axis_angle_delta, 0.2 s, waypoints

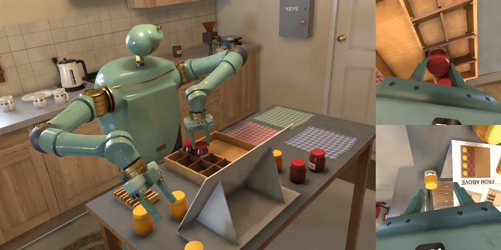R 646 -366 156, 54 20 -82, -33 94 0, 70. L 392 37 103, 1 0 -100, -50 -87 -1, 51. Base. Camera 1242 -782 716, -68 61 -40, 69 72 -9

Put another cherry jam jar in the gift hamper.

right position: 0.0 0.0 0.0
left position: 0.0 0.0 -0.5; gripper: 4.1
base: 0.0 0.0 0.0
